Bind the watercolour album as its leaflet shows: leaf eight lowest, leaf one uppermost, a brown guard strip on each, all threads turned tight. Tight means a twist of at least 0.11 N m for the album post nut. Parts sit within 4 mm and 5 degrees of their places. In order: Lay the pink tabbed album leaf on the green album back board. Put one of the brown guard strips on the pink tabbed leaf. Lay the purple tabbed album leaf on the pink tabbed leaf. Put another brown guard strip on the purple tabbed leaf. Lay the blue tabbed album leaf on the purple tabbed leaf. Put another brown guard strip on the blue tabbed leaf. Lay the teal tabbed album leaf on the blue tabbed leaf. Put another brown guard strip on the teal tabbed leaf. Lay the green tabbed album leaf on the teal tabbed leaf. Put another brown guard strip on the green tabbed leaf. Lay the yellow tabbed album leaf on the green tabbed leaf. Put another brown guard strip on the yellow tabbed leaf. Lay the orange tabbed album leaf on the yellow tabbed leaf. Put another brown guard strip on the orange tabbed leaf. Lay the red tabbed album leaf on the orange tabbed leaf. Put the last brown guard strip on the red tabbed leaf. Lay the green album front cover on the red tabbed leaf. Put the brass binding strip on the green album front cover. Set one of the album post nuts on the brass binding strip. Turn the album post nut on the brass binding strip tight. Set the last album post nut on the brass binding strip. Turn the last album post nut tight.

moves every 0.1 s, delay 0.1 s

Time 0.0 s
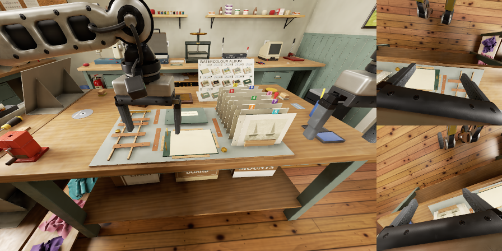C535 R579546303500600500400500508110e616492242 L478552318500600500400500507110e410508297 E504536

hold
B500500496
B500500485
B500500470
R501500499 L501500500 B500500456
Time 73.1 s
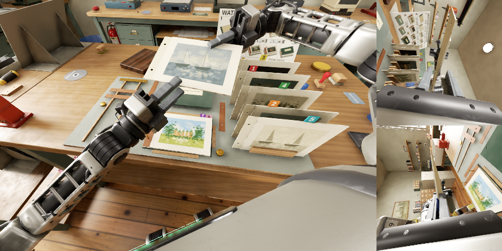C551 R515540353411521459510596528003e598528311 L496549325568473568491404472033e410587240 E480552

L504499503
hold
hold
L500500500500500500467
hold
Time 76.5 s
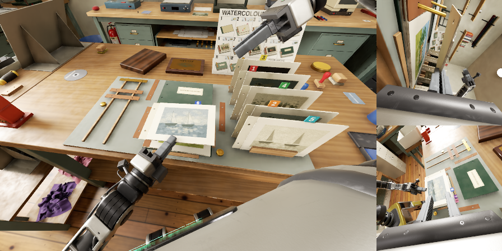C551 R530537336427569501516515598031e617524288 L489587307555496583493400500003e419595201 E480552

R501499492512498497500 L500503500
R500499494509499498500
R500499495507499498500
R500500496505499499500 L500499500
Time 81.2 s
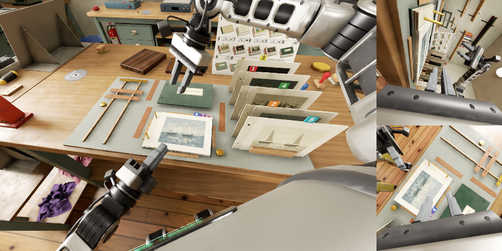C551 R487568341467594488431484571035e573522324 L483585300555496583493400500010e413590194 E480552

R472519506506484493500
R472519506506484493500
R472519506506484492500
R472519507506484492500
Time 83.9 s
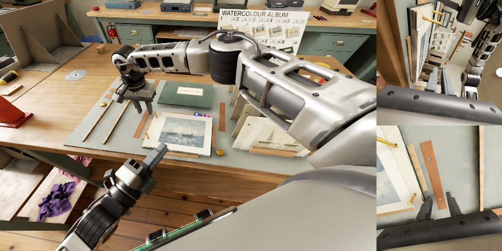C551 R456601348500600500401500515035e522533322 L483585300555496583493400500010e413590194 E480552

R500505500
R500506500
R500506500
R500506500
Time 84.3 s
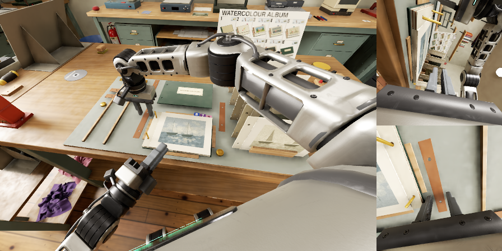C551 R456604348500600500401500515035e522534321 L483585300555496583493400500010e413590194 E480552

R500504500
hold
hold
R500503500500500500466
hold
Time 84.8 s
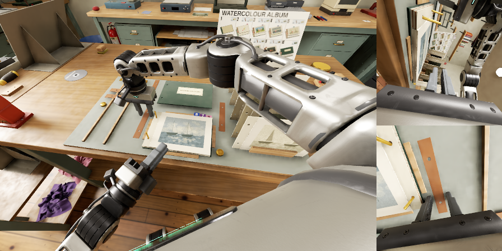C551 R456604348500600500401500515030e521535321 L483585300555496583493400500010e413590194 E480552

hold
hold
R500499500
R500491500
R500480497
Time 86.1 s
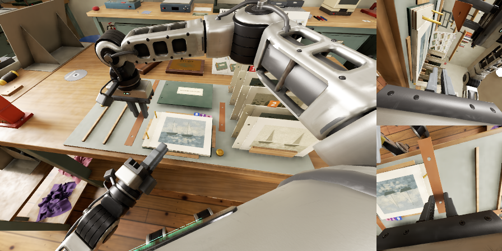C551 R460587327500600501401499514023e532523325 L483585300555496583493400500010e413590194 E480552

R501510493
R500509498
hold
hold
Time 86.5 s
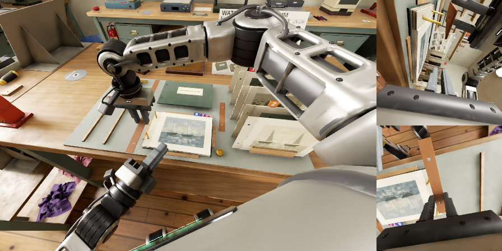C551 R461590326500600500401500514023e532525325 L483585300555496583493400500010e413590194 E480552

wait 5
R501500501
R502500503
R503500504
R503501505
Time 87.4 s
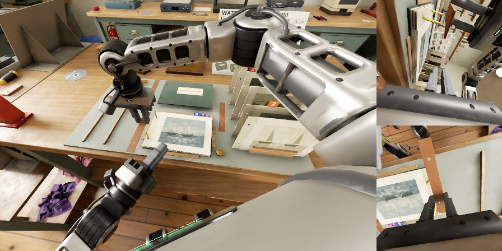C551 R461590327500600500401500514023e533525325 L483585300555496583493400500010e413590194 E480552

R503501505
R503500505
R503500504
R503500504
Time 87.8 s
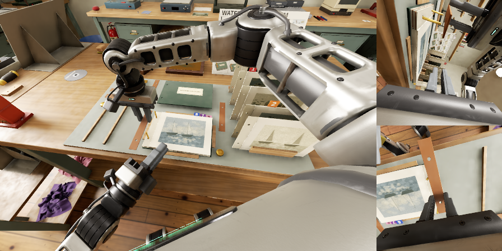C551 R463590329500600500401500514023e534525326 L483585300555496583493400500010e413590194 E480552

R503500505
R502501505
R502501504
R503500504
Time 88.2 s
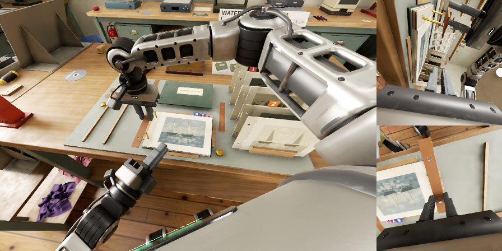C551 R464590331500600500401500514023e535525326 L483585300555496583493400500010e413590194 E480552

R503500505
R503500505
R503500505
R503500505
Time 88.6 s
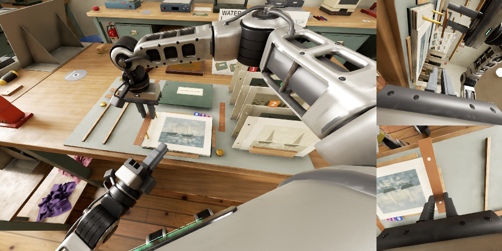C551 R465590333500600500401500514023e536525326 L483585300555496583493400500010e413590194 E480552

R503500504
R503501504
R503501504
R503500505
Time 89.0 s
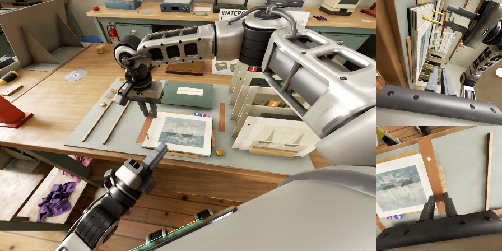C551 R467590335500600500401500514023e537525326 L483585300555496583493400500010e413590194 E480552

R503500505
R503500505
R502502504
R501503503
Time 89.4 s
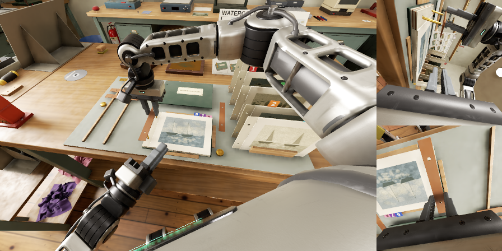C551 R468591337500600500401500514023e538526327 L483585300555496583493400500010e413590194 E480552

R501505501
R501505500
R500505500
R500505500
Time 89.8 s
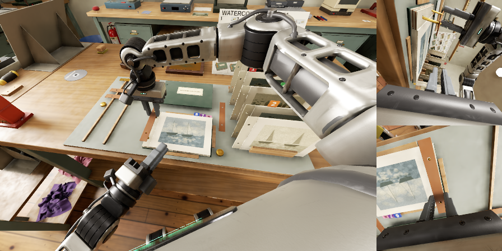C551 R468593338500600501401500514023e538527327 L483585300555496583493400500010e413590194 E480552

R500506500
R500506500
R500505500
R500505500
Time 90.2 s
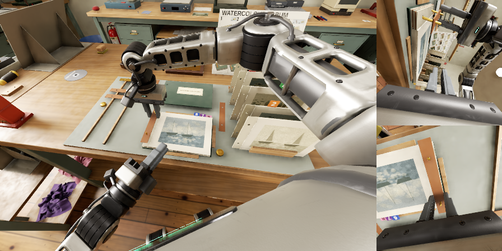C551 R468595338500600500401500514023e538528327 L483585300555496583493400500010e413590194 E480552

R500506500
R499506500
R499505500
R500505500
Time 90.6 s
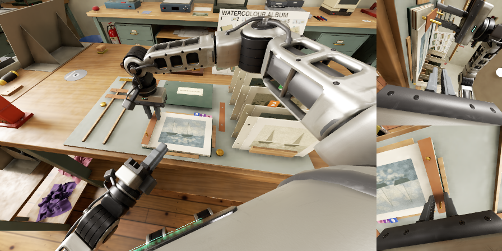C551 R468598338500600501401500514023e538529327 L483585300555496583493400500010e413590194 E480552

R500505500
R500505500
R500504500
hold
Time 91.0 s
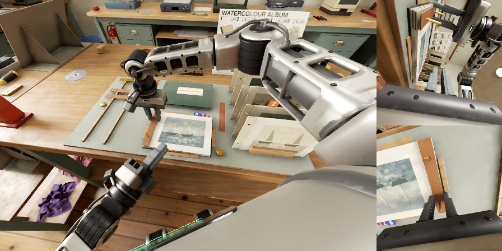C551 R468600338500600501401500514023e538530326 L483585300555496583493400500010e413590194 E480552

hold
hold
R500500500499500500510
hold
hold
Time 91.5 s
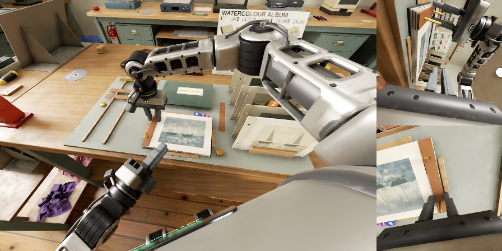C551 R468600338500600500401500514033e538531326 L483585300555496583493400500010e413590194 E480552

hold
R500494500
R500482500
R504470499500502500500
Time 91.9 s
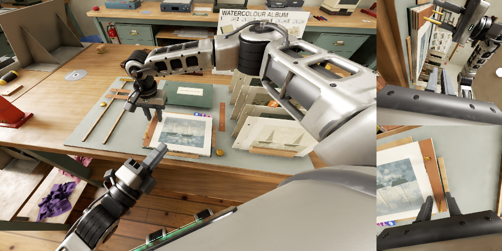C551 R468598337500600500401500514033e538529327 L483585300555496583493400500010e413590194 E480552

R510464496499504501500e515478502
R518467493497508504500
R528477490495512506500
R534484487494515507500
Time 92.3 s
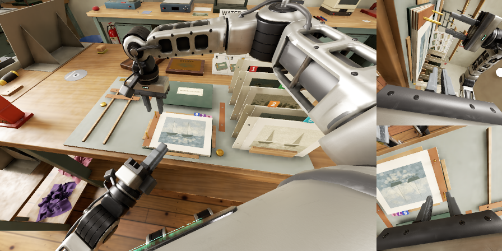C551 R476583335494600496404495526033e550522328 L483585300555496583493400500010e413590194 E480552

R535486487494516507500
R535485487494515507500
R535486488494515507500
R535486488494515507500
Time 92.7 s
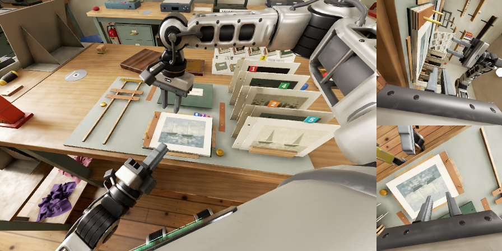C551 R489577329483598491412488546033e573521324 L483585300555496583493400500010e413590194 E480552

R534486487494515507500
R534485487494516507500
R535485488494516507500
R535485489494515507500
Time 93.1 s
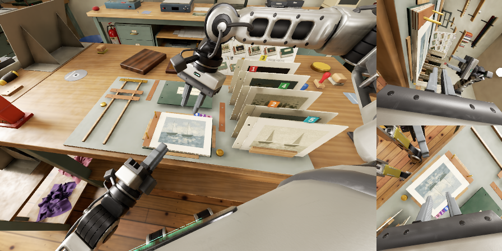C551 R505571324469594489428484567033e595522313 L483585300555496583493400500010e413590194 E480552

R535486488494515507500
R535485488494515507500
R535485489494515507500
R535485489494515506500
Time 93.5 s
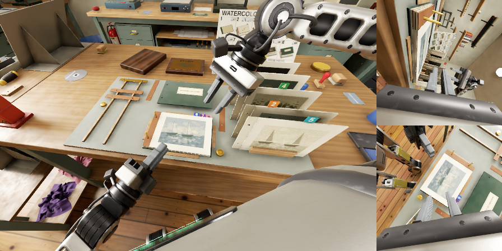C551 R520564319456589490448483584033e613524295 L483585300555496583493400500010e413590194 E480552

R535485489495515506500
R535485489495516507500
R535485489494516507500e517511445
R535485490494515507500e512514449
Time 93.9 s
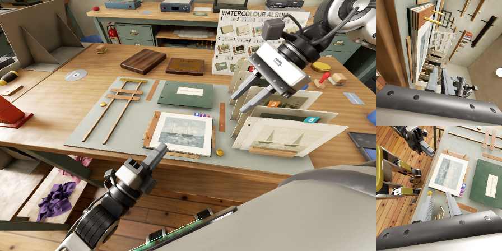C551 R536557313445583495471486595033e624528271 L483585300555496583493400500010e413590194 E480552

R535485490494515507500
R535485490494515507500
R535485490494515507500
R537488490495514507500
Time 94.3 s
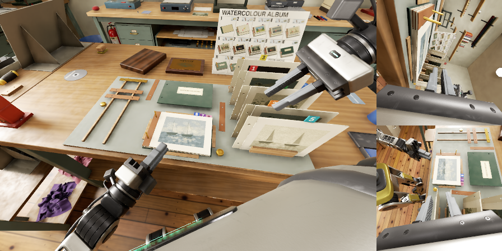C551 R554549308434575504499494600033e625533249 L483585300555496583493400500010e413590194 E480552

R539494491495513506500e494514460
R536502492496509504500
R531510494498505502500
R525513496
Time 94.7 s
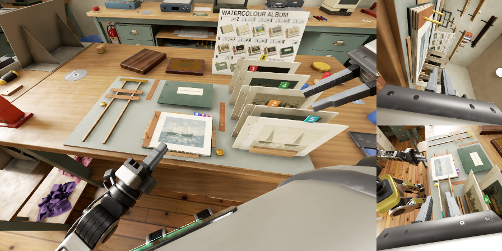C551 R568548305430571510513499599033e622538234 L483585300555496583493400500010e413590194 E480552

R519512498
R512509499
hold
hold
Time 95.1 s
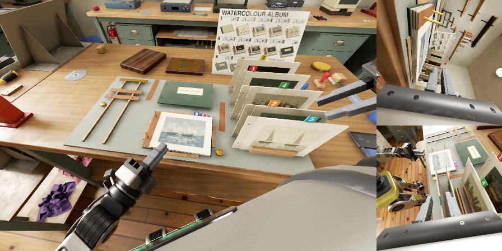C551 R575553304430570510514499599033e621539231 L483585300555496583493400500010e413590194 E480552

hold
hold
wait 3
R500511499
R500522498499501500500
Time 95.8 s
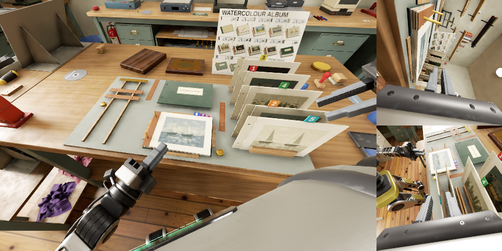C551 R575553304430571510514499599033e621539230 L483585300555496583493400500010e413590194 E480552

R500527498e496506492
R500527499500500500500e496507494
R500523500e497505495
R500517500 L500500500
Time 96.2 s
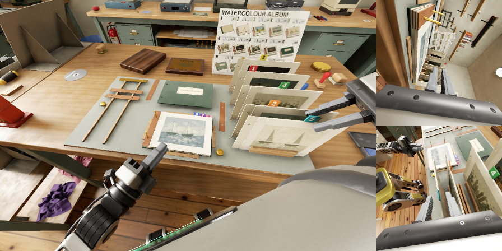C551 R575565303430571510514500599033e619542227 L483585300555496583493400500010e413590194 E480552

R500509500
hold
hold
hold
R500500500500500500467
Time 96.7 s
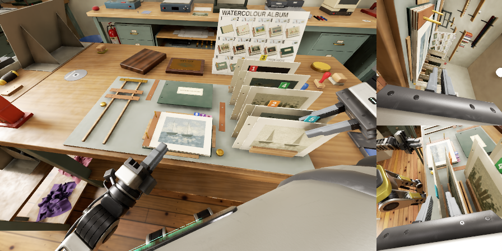C551 R575568303430571510514500599033e619541227 L483585300555496583493400500010e413590194 E480552

hold
hold
hold
R500495500
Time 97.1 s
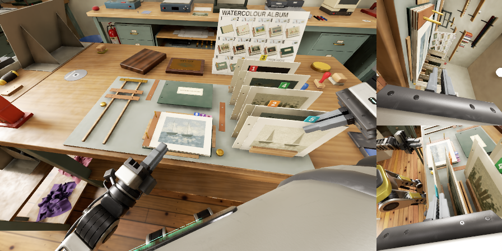C551 R575568303430571510514500599003e619541227 L483585300555496583493400500010e413590194 E480552

R500488500
R499478500
R498468500
R491462501e505496513
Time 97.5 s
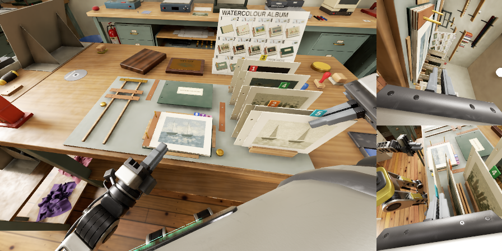C551 R574559303430571510514500599003e620539228 L483585300555496583493400500010e413590194 E480552

R481460503e507495519
R473461504e508492524
R470462504e508490528
R469462504e507488533
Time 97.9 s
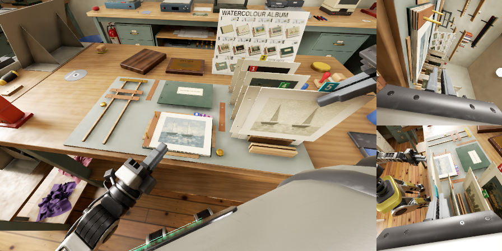C551 R562540305431571510514500599003e624536239 L483585300555496583493400500010e413590194 E480552

R469463505e506488538
R471464505
R473466504
R477470503
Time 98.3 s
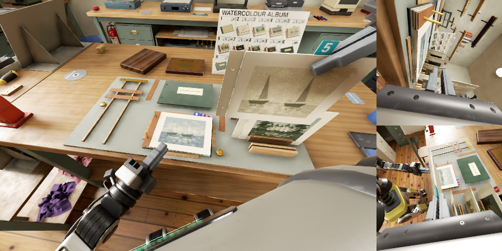C551 R550524307430571510514500599003e626530256 L483585300555496583493400500010e413590194 E480552

R480475503
R484480503
R487484502
R492490501
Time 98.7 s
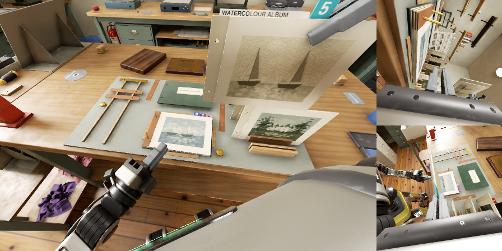C551 R544516308430571510514500599003e624526270 L483585300555496583493400500010e413590194 E480552

R497496500
hold
R500499500
hold
hold
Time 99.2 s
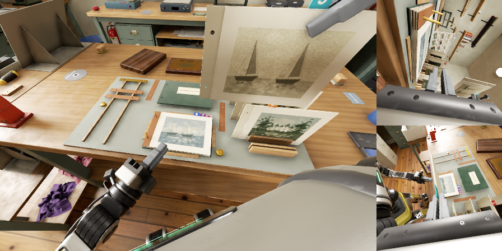C551 R543515308430571510514500599003e623526271 L483585300555496583493400500010e413590194 E480552

R497503505496501501500 L500500500500500500520
R494505510491501502500
R490507515488502503500
R488509518485502504500
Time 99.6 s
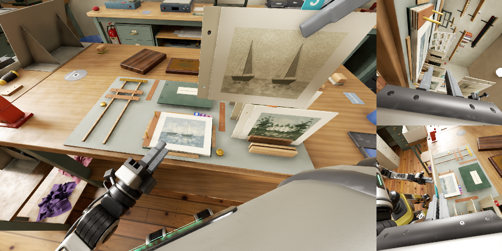C551 R540517312428570503516512598003e622525275 L483585300555496583493400500030e413590194 E480552

R487509520484502505500
R487509521483503504500
R487509521483503504500
R486509521483502504500
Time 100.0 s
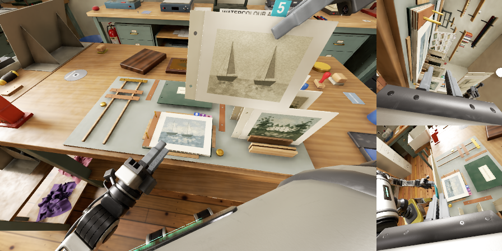C551 R534522321424563488517538591003e619524283 L483585300555496583493400500030e413590194 E480552

R486509521483502504500
R487509521483503504500
R487510521483503505500
R487511521483503505500
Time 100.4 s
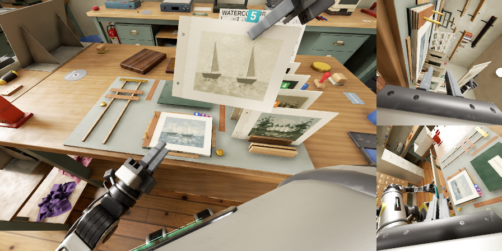C551 R529525329420555477517559579003e614525293 L483585300555496583493400500030e413590194 E480552

R487512521483503504500e487503518
R486513522483502504500e486503520
R486514522483502504500e485506520
R487514522483503504500e485507518 L500498501
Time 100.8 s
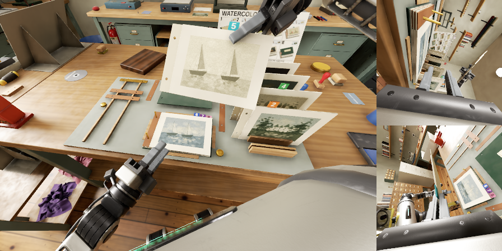C551 R522532340415540465515581557003e608528301 L483585300555496583493400500030e413590194 E480552

R488513520484503504500 L501488506503502500500
R488513519486502504500 L501476511507504500500
R490511517488502503500 L502465516510506500500
R492509514489502503500 L502456519512507500500
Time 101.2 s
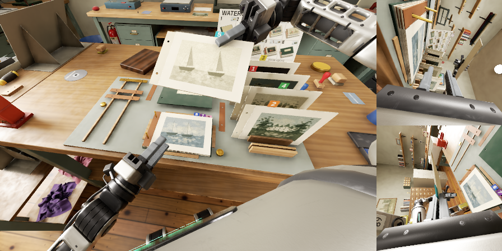C551 R518537348412528461512591539003e601531308 L484578303559491580493400493030e408590203 E480552

R494507511491501502500 L503452521513508500500
R495505508494501501500 L506453523513508500500
R497502504497501501500 L513462526509506500500
L519472527506503499500
